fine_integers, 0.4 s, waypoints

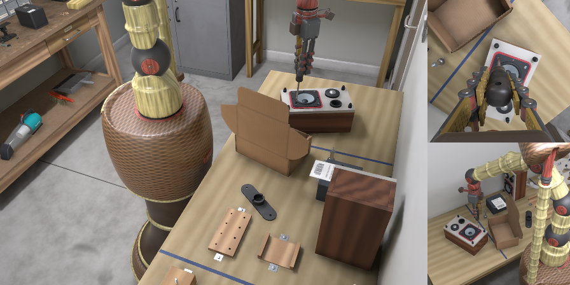R 458 243 267, 0 -1 -100, -69 72 0, 29. Base. Camera 692 -876 935, -35 66 -66, 91 41 -7
45790,24293,26739,11704,-29084,68,2900,0,0,0

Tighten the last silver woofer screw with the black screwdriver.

45588,24261,25864,10290,-29597,73,2076,-2,-8,0
